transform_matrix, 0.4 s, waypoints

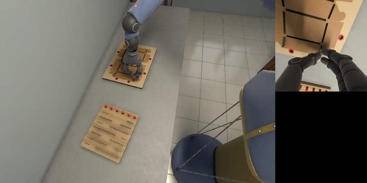R 691 -336 67, 0 13 -99, -100 -8 -1, 0, tips 0 -11 176, 15 8 178, -15 9 178. Base. Camera 495 257 904, 14 -48 -86, -97 -22 -4
matrix: 0.077 -0.997 -0.003 0.691 -0.989 -0.076 0.126 -0.336 -0.126 -0.007 -0.992 0.067; gripper: 0.000; thumb: 0.000 -0.011 0.176; index: 0.015 0.008 0.178; middle: -0.015 0.009 0.178
base: 0.000 0.000 0.000

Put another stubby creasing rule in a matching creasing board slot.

matrix: 0.074 -0.997 -0.002 0.690 -0.990 -0.074 0.123 -0.337 -0.123 -0.007 -0.992 0.065; thumb: 0.000 -0.003 0.173; index: 0.015 0.001 0.175; middle: -0.015 0.004 0.176
